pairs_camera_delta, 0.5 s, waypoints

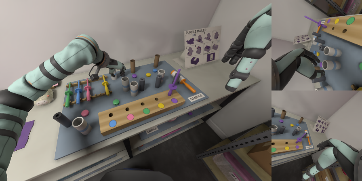R 172 -38 166, 0 70 72, 55 -60 58, 81, tips 13 -10 103, 18 89 104, 3 90 105. L -95 -83 482, -13 37 92, -93 29 -25, 26, tips 13 -20 105, 18 -58 105, 3 -59 105. Base. Head 3 36. Camera 1303, -1 -68 -73

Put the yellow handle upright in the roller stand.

R: position x=+0 y=+0 z=+0 | L: position x=-95 y=-18 z=+70 rotation rx=-17.6 ry=+5.0 rz=-4.6 grip=+1 thumb thumb_x=+0 thumb_y=+0 thumb_z=-1 index index_x=+0 index_y=+0 index_z=+0 middle middle_x=+0 middle_y=+0 middle_z=+0 | base forward=+0 left=+0 turn_left=+0.0 | head pan=+0.0 tilt=-0.1
